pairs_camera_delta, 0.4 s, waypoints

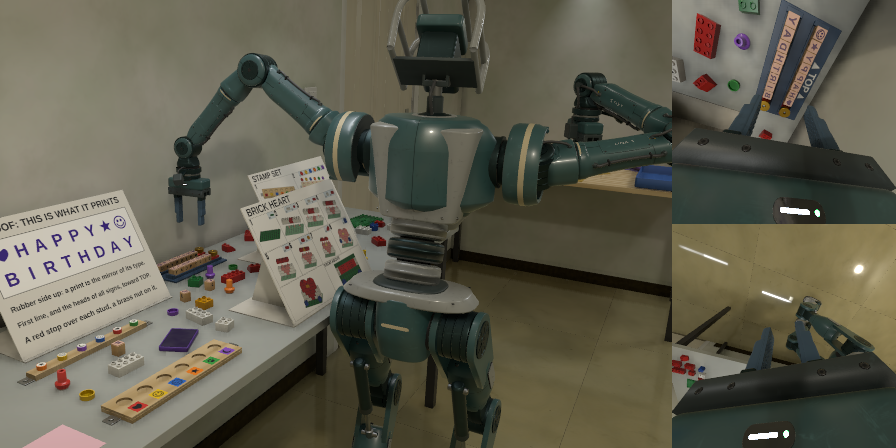R 625 -144 1644, -3 96 28, 6 28 -96, 31. L -416 -13 1828, -3 96 26, -94 -12 33, 60. Base. Camera 633, 2 -96 -27

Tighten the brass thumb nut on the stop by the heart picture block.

R: position x=+0 y=+0 z=+0 | L: position x=-3 y=-17 z=-47 rotation rx=-0.2 ry=+0.1 rz=-0.2 | base forward=+0 left=+0 turn_left=+0.0
